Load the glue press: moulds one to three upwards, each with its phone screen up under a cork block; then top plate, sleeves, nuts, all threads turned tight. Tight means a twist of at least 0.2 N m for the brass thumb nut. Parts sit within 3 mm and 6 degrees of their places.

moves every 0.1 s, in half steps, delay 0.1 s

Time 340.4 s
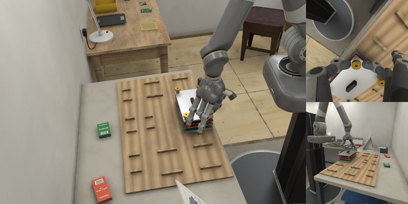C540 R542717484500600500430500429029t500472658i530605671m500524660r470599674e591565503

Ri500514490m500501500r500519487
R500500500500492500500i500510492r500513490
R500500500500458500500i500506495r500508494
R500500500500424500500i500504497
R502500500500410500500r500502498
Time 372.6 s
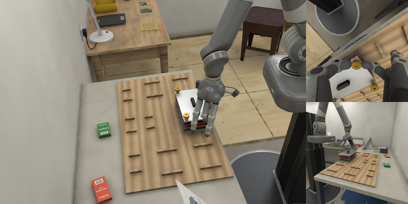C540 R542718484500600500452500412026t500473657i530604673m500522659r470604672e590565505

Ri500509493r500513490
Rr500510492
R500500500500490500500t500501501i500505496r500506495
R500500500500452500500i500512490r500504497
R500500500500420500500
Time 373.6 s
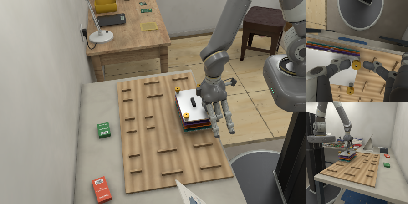C540 R543718484500600500538500407031t500472658i530624657m500526659r470624657e589566511

Rm500495501
Rt500503500m500495500
Rt500498500m500494500
R500500498500502500500t500499499m500498499
R500500498500506500500t500507496i500496503m500488493r500496503
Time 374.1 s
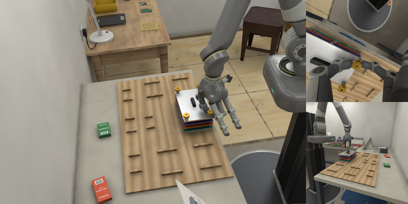C540 R543718484500600500555500416022t500476658i530625657m500520661r470624657e588566512

R500500500500516500500t500515492i500493506m500478486r500493506
R500498500500524500500t500518490i500492506m500473482r500492506
R500498500500526500500i500492506m500474484r500492506
R500498500500526500500t500518491i500492506m500473484r500492506
R500498500500528500500i500492505r500492505
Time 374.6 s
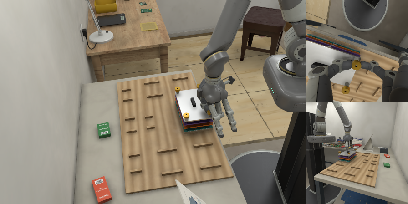C540 R543719484500600500541500409017t500477657i530616664m500517659r470616664e588566511

R500498500500526500500i500492505r500492505
Ri500492505m500473483r500492505
Rt500518490i500492505r500492505
R500498500500504500500i500492505r500492505
Ri500491504r500492504
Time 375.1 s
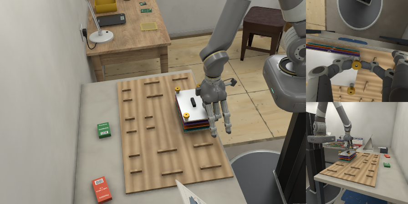C540 R543718484500600500527500404018t500477657i530604671m500518659r470604672e589566510

hold
hold
Ri500499501r500497501
hold
hold
R500496500
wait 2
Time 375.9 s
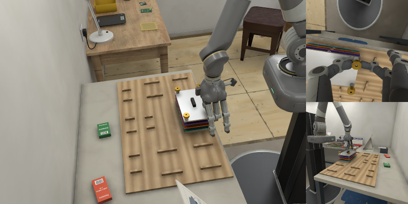C540 R542718484500600500527499404018t500477657i530595676m500518659r470594676e589566510

Rt500512494m500481490
Rt500503499m500495498
Rt500499500m500501500
Rt500498500m500502500
Rt500497499m500502499
Rt500495500i500504498m500505499r500504498
Rt500493501i500516491m500508500r500515492
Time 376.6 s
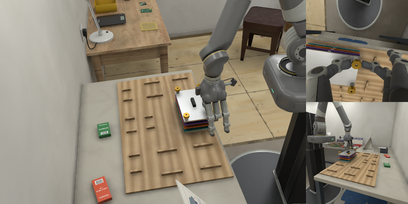C540 R542718484500600500525499403024t500474658i530595676m500521660r470594676e589566510

Rt500496500i500517491m500506500r500517491
Rt500499500i500516490r500516490
Ri500515489r500514490
Ri500511491r500512491
Ri500508493
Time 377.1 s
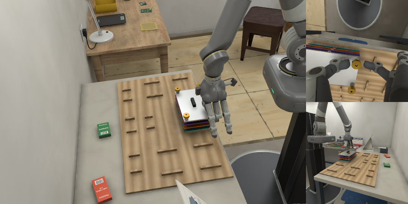C540 R542718484500600500525500403035t500470658i530619662m500528660r470617663e589566510

Rr500506496
hold
Ri500501499
hold
hold
R500502502
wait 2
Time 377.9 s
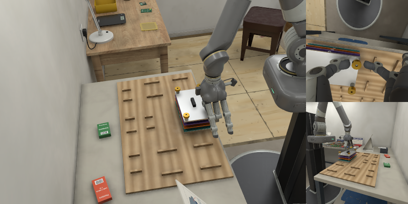C540 R543718484500600500525500403035t500470658i530624657m500528660r470625657e589566510

R500492498
R498482499500496500500
R489474499500490500500
R483470498500484500500
R472470497500474500500
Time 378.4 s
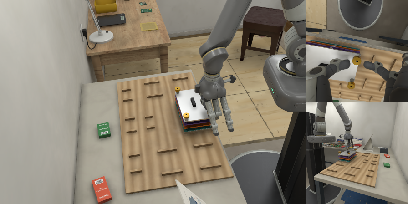C540 R541714484500600500530500405035t500470658i530624657m500528660r470625657e592565510

R464472495500466500500
R457478494502460500500
R451480494500454500500
R449486492500452500500
R451490494500454500500
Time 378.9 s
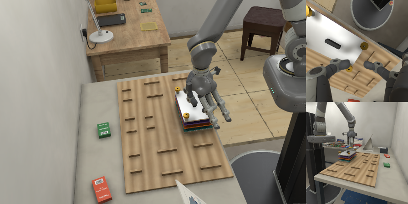C540 R530707482500600500563500423035t500470658i530624657m500528660r470625657e590565513

R457496494500460500500
R464500495500466502500
R472506495500472502500e477512500
R478508495500480500500
R487512497500488500500
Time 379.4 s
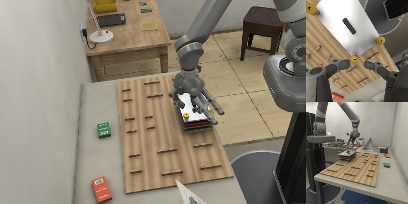C540 R519707481500600500586500448035t500470658i530624657m500528660r470625657e582569515

R494514501
R498512500
R500508498
hold
R500502502
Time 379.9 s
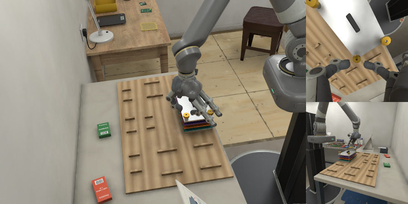C540 R518710480500600500587500451035t500470658i530624657m500528660r470625657e579571516

hold
hold
R502500500500498500500
hold
hold
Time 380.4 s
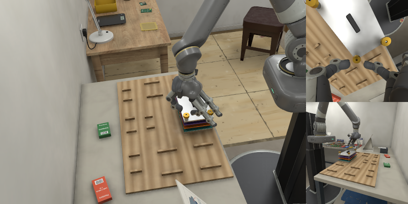C540 R518710481500600500588500452035t500470658i530624657m500528660r470625657e579571516

hold
R500508500t500501500m500498500
R502516500t500504498i500496504m500494498r500496503
R502520500t500502499i500500501m500497499r500499500
R500520500t500501500i500501499m500501501r500501499
R500516500t500499501
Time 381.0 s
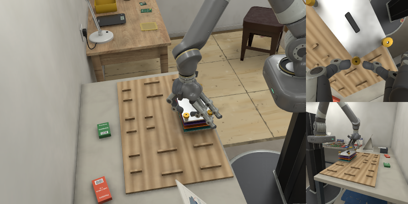C540 R518713481500600500588500452029t500472657i530623658m500524659r470622659e577572516

R500512500i500502498
R502510500i500503497
R502508500
R500506500i500505496
Ri500503497
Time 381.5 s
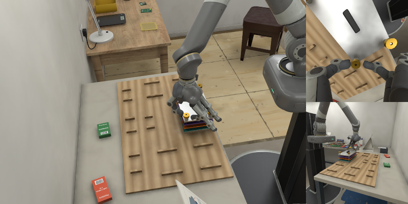C540 R519717481500600500588500452032t500471658i530621660m500526660r470625657e574574516

Ri500503497
hold
hold
Rt500505500m500495500
R500500500500502500500
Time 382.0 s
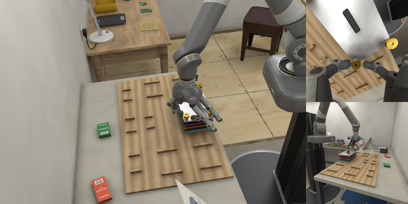C540 R518717481500600500588500452032t500471658i530625657m500526660r470625657e574574516

Rm500495500
Rt500498500m500495500
Rt500498500m500495500
R502500500500508500500m500495500
R500500500500544500500t500501500m500499500
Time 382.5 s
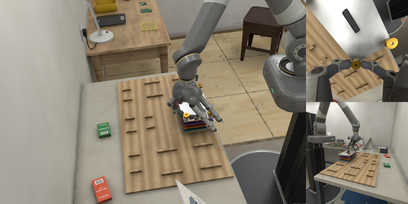C540 R518717480500600500587500451023t500473658i530625657m500519660r470625657e574574516

R498500500500580500500t500505498i500497502m500495497r500497502
R498500499500594500500t500508496i500493506m500489494r500493506
R498500500500596500500t500510495i500493506m500485491r500492506
R498500500500596500500i500492506m500486492r500492506
R498498500500598500500t500510496i500492506m500485492r500492506
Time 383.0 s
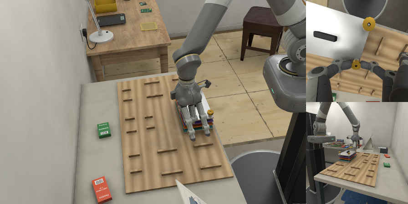C540 R518717480500600500527500404019t500475657i530618662m500517659r470617663e575573510

R498498500500598500500i500492506r500492505
R500498502500596500500i500492505r500492505
R500498502500596500500t500509496i500492505r500492505
R500500502502598500500i500492505m500484492r500492504
R500500502502598500500i500492505r500492504
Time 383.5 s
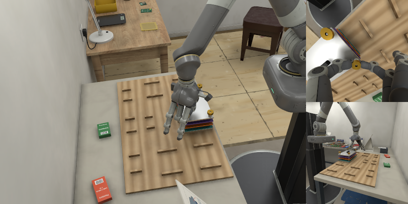C540 R518717480500600500437500422018t500476657i530606671m500518660r470606670e577572502

R501498504500596500500i500492504r500493504
R501498504500596500500
R503500503500598500500r500496503
R503500503500598500500i500497501r500496502
R503500503500598500500
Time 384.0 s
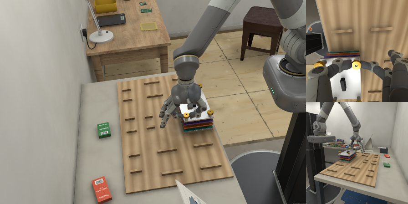C540 R517717481500600500400500505018t500476657i530597675m500518660r470597675e579572495

R505500503500596500500
R505500503500590500500t500506497m500488494
R504500501500556500500t500502499m500495498r500501500
Rt500499500i500501500m500501500
R504500501500502500500t500498500m500502500
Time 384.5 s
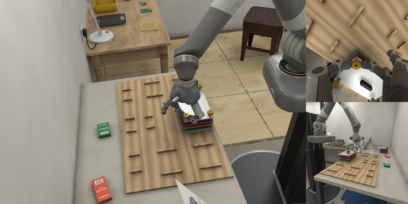C540 R517717481500600500429500570020t500476658i530595676m500519660r470595676e580572489

Rt500497500m500503500
Rt500496500m500503500
Rt500496500i500514492m500506499r500514492
Rt500499500i500517490r500520488
Ri500519489m500503500r500520487
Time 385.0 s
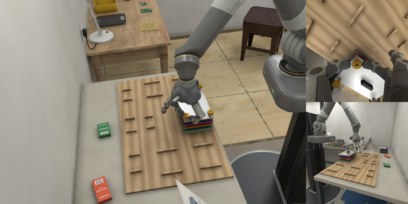C540 R518717481500600500429500570030t500471658i530603672m500524660r470603673e580572488

Ri500515489r500515489
R500500500500498500500i500512491r500510492
R500500500500466500500r500507495
R500500500500426500500i500504496r500504497
R500498500500408500500
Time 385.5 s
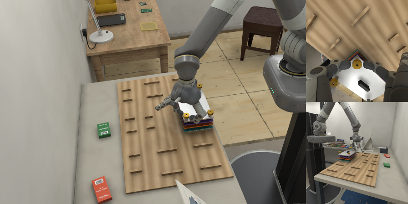C540 R518717481500600500417500555031t500472658i530624658m500526660r470624658e580572489

R500498500500404500500i500501499
R500500498500404498500i500503497
R500500498500404498500i500503497
R500500500500404500500i500505496
R500500500500404500500
